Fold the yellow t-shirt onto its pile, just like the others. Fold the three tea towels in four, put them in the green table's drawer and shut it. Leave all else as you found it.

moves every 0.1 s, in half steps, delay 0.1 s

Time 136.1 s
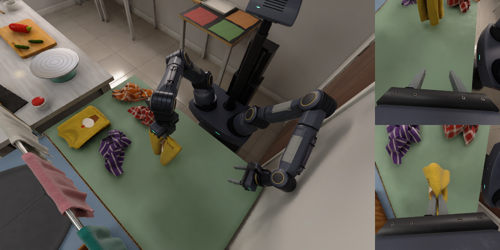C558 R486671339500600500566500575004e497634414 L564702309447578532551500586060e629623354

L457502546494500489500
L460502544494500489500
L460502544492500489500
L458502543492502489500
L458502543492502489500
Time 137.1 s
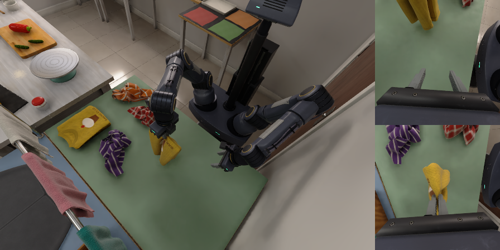C558 R486671339500600500566500575004e497634414 L546703326460588524551500586060e627621357

hold
hold
hold
hold
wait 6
R487506489498500501500
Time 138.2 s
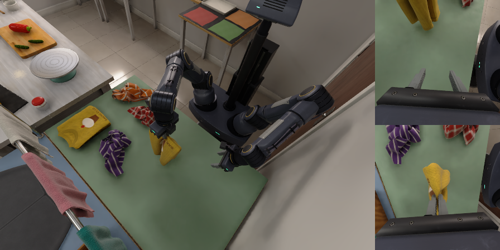C558 R486671339500600500566500575004e497634414 L546703326460588525551500586060e627621357

R474514473496500505500
R467520464496500505500
R468520465496500505500
R473524471495500503500
R482528483
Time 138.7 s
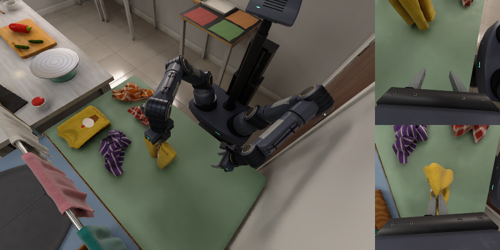C558 R480676332497600497566505575004e497640407 L546703326460588525551500586060e627621357

R495536498500500500500
R507538510504500498500
R518534520503500496500
R525530530503500496500
R529522537
